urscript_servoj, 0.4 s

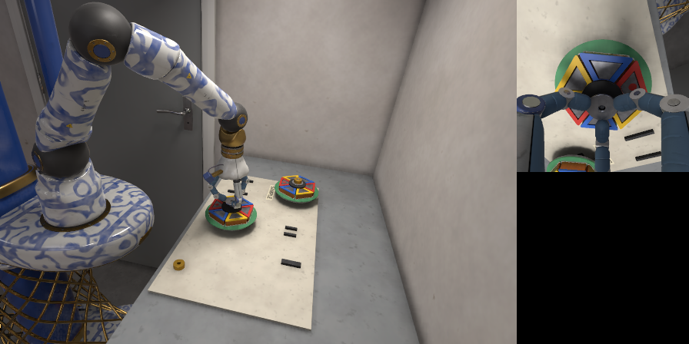R joints 22 32 58 116 -37 51 -70, 431 164 79, 2 0 -100, -58 81 -2, 30, tips 0 -24 133, 20 11 132, -20 11 132. Torso joints 525. Base. Camera 624 -524 561, -15 87 -47, 97 21 8
servoj([0.3872, 0.5633, 1.0085, 2.0254, -0.6467, 0.8819, -1.2141])
rq_move(200)
set_thumb([0.000, -0.024, 0.133])
set_index([0.020, 0.011, 0.132])
set_middle([-0.020, 0.011, 0.132])
set_torso([0.525])
set_base([0.000, 0.000, 0.0000])

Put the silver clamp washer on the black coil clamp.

servoj([0.3678, 0.5793, 0.9848, 2.0343, -0.6703, 0.8585, -1.1958])
rq_move(227)
set_thumb([0.000, -0.008, 0.123])
set_index([0.003, -0.002, 0.118])
set_middle([-0.001, 0.000, 0.118])
set_base([0.000, 0.000, -0.0001])
